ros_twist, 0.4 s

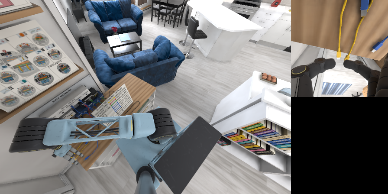R 470 651 875, -21 17 -96, -87 -49 10, 19, tips 0 -22 158, 30 124 158, 0 20 160, -30 125 157. Base. Camera -7 158 1898, 41 -35 -84, -65 -76 0

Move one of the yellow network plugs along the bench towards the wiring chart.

twist: {linear: {x: -0.007, y: 0.002, z: -0.018}, angular: {x: 0.00, y: 0.00, z: 0.00}}
gripper: {position: 0.019}
thumb: {thumb_x: 0.000, thumb_y: 0.000, thumb_z: 0.000}
index: {index_x: 0.000, index_y: 0.000, index_z: 0.000}
middle: {middle_x: 0.000, middle_y: 0.000, middle_z: 0.000}
ring: {ring_x: 0.000, ring_y: 0.000, ring_z: 0.000}
cmd_vel: {linear: {x: 0.000, y: 0.000}, angular: {z: 0.000}}
